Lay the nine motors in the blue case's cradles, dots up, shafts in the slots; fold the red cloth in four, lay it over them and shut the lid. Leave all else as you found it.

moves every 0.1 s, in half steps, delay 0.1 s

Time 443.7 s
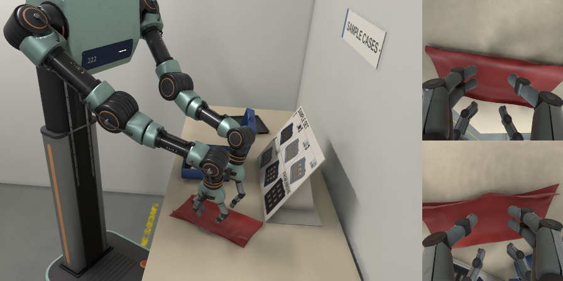C528 R510696491498598520415488552047t500467645i512531647m488532647e438613501 L522696513483598488589510455048t500533645i512468646m488468646e474617571

hold
hold
hold
R496508500497500499500 L497508504503502496500
R494520501494500496500 L496520502505504491500
R493530499490500494500 L494530501505506488500
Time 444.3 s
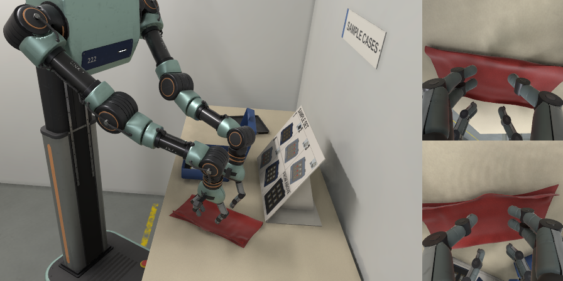C528 R510697491498598519415488552047t500467645i512531647m488532647e438614501 L522697513484598488589510455048t500533645i512468646m488468646e474617571

R491534500489498492500 L492534502507508488500
R491528500493498495500 L495526503505506488500
R496514500496498497500 L497512504503504492500
R497504499497500499500 L497504504
hold
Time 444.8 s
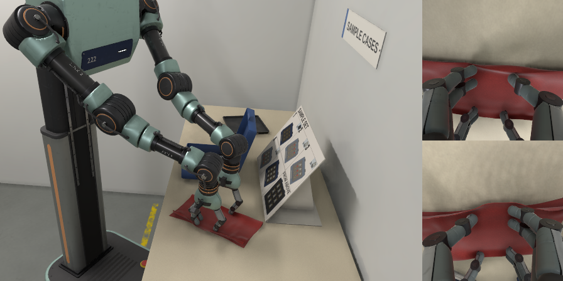C528 R509704491502599513414495551047t500468645i512531647m488532647e436616503 L522704513492599494587504451048t500533645i512468646m488468646e473616569

hold
Rt500499500
Rt500504500i500496500m500495500 Lt500496500i500504500m500504500
Rt500505500i500495500 Lt500495500
Ri500495500m500494500 Lt500495500i500504500m500505500
Rt500505500i500495500m500494500 Lt500495500i500505500m500504500
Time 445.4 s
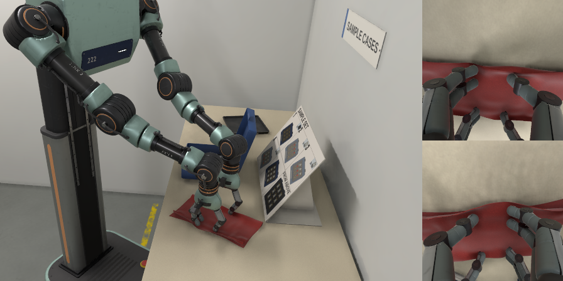C528 R509704491503599512414496551042t500470645i512529647m488529647e436616503 L522704513492600494587504450042t500530645i512470646m488471646e473616569

Rt500505500i500495500m500494500 Lt500495500m500504500
Rt500505500i500495500m500494500 Lt500495500i500504500m500504500
Rt500505500i500495500m500494500 Lt500495500i500504500m500504500
Rt500505500i500495500m500494500 Lt500495500i500504500m500504500
Rt500505500i500495500m500494500 Lt500495500i500504500m500504500
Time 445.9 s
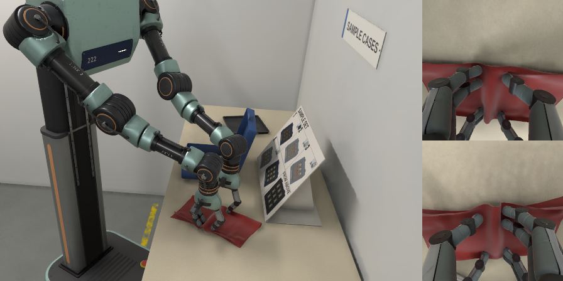C528 R509704491503599512414496551027t500477645i512522647m488521647e436616503 L522704513492600494587504450029t500523645i512476646m488476646e473616569

Rt500505500i500495500m500494500 Lt500495500i500504500m500504500
Rt500505500i500495500m500494500 Lt500495500i500504500m500504500
Rt500505500i500495500m500494500 Lt500495500i500504500m500504500
Rt500505500i500495500m500494500 Lt500495500i500504500m500504500
Rt500505500i500495500m500494499 Lt500495500i500504500m500504500
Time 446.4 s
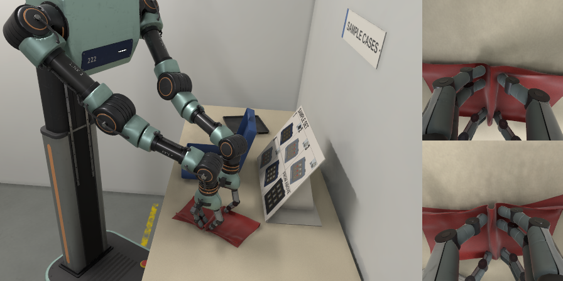C528 R509704491503599512414496551012t500484645i512515647m488512647e436616503 L522704513492600494587504450016t500515645i512482646m488482646e473616569

Rt500505500i500495500m500494499 Lt500495500i500504500m500504500
Rt500505500i500495500m500494500 Lt500495500i500505500m500504500
Rt500505500i500495500m500495500 Lt500495500i500505500m500504500
Rt500506500i500495500m500494500 Lt500495500i500505500m500504500
Rt500507499i500494500m500494499 Lt500495500i500505500m500504500
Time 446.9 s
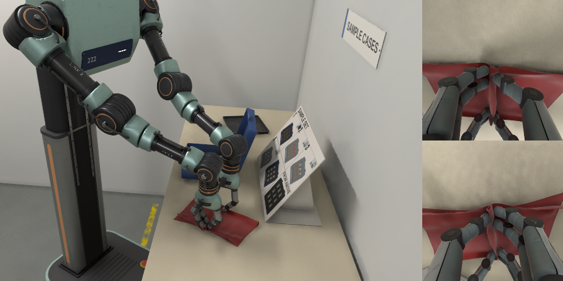C528 R509704491503599512414496551001t500489646i512509647m488506648e436616503 L522704513492600494587504450004t500508646i512487647m488488646e473616569

R496500502t500502499i500493500 Lt500495500i500505500m500504500
Rt500504498i500497499m500495498 Lt500495499i500506499m500505500
Rt500513494i500491496m500489495 Lt500498499i500507499m500506500
Rt500521490i500486493m500483492 Li500508499m500507499
Rt500527486i500482491m500479489 Li500503499m500508499
Lm500508499
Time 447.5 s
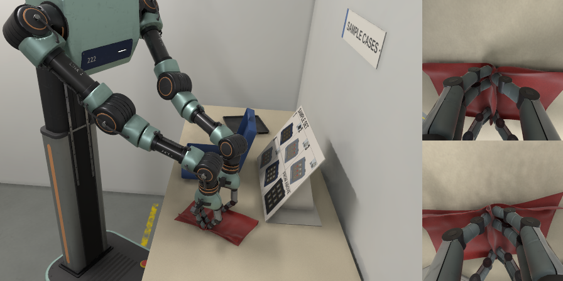C528 R509704491503599512414496551000t500490647i512507647m488505648e436616503 L522704513492600494587504450000t500507647i512491648m488492648e473616569

Lt500492496i500507497m500506497
Ri500483491 Lt500484492i500514494m500511494
Lt500477487i500519491m500516491
Lt500475486i500520490m500519490
hold
hold
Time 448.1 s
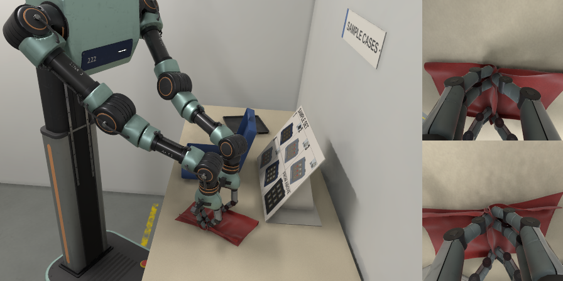C528 R509704491503599513414496551000t500492646i512506647m488504648e436616503 L522704513492600494587504450000t500507646i512492647m488494647e473616569

hold
R496498500 L497498504501500502500m500518491
R496490497503502501500 L499488503500498504500
R498478496507504501500 L501476502497496508500
R502460495510504502500 L504460500495494509500
R504444494510504502500 L508446498495494509500
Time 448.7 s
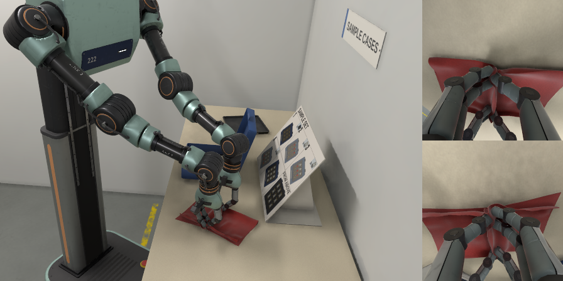C528 R509702491503599515415494552000t500492646i512506647m488504648e436616503 L522702512489599493587506452000t500506646i512493647m488494647e474616569

R510426488505502502500 L513430496496496506500
R514416488503498501500 L519418493
R520414486499496503500 L522416491500502500500
R523414484495494503500 L525414488501504497500
R530416479488494504500 L530416485504504496500
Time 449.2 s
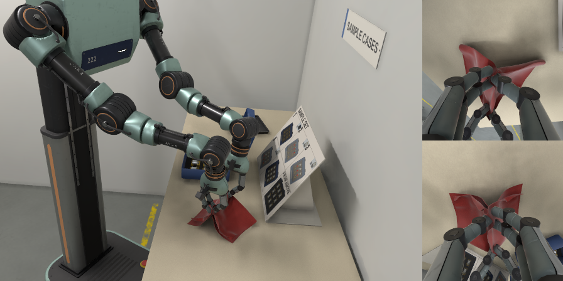C528 R513685489501598520415491552000t500492646i512506647m488504648e437614502 L526684510485598490588508453000t500505646i512493647m488494647e475615568

R532420480486496503500 L533420481507506492500
R532424480486498503500 L533424481507506488500
R530430480483498502500 L531430482509504487500
R523442484485500501500 L527442487508502489500
R518452487489500501500 L521454489506500490500
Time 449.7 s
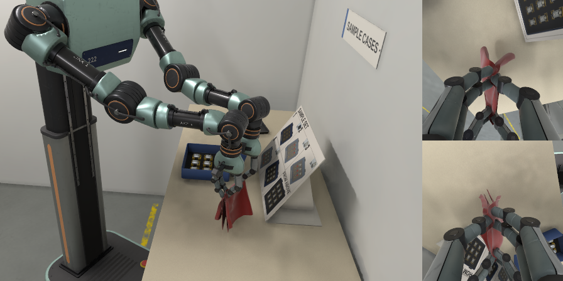C528 R522665484499600508413495550000t500492646i512506647m488504648e445604501 L535665505493600495586504450000t500505646i512493647m488494647e480605562

R507474492494500501500 L510476497
L503488501
hold
hold
hold
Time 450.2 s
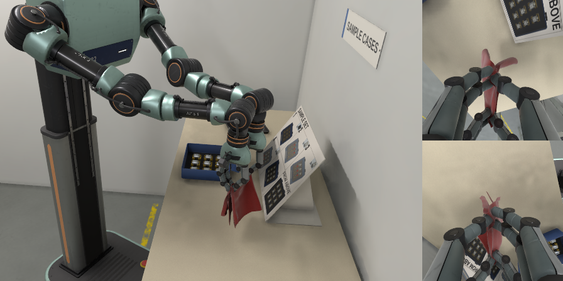C528 R525660482498600503413497550000t500492646i512506647m488504648e448599501 L538659503497600498587502450000t500505646i512493647m488494647e482600560

hold
hold
hold
hold
hold
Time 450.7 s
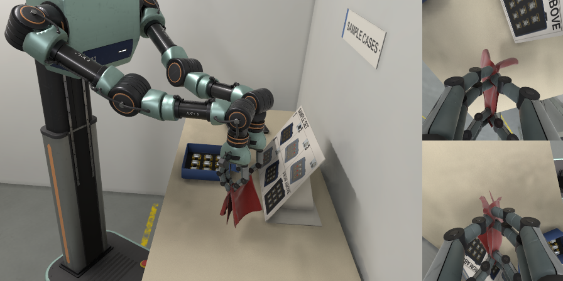C528 R525660482498600503413497550000t500492646i512506647m488504648e448599501 L538659503497600498587502450000t500505646i512493647m488494647e482600560

hold
hold
hold
hold
hold
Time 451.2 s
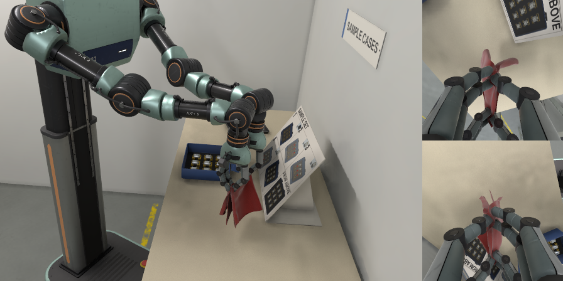C528 R525660482498600503413497550000t500492646i512506647m488504648e448599501 L538659503497600498587502450000t500505646i512493647m488494647e482600560

hold
hold
hold
hold
hold
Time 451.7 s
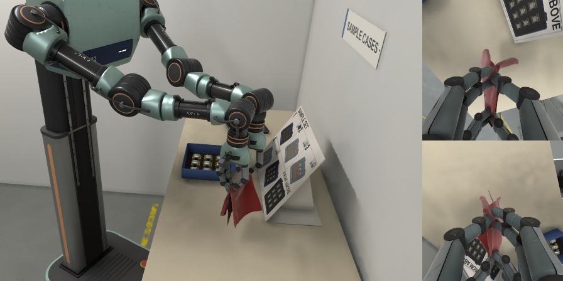C528 R525660482498600503413497550000t500492646i512506647m488504648e448599501 L538659503497600498587502450000t500505646i512493647m488494647e482600560

hold
hold
hold
hold
hold
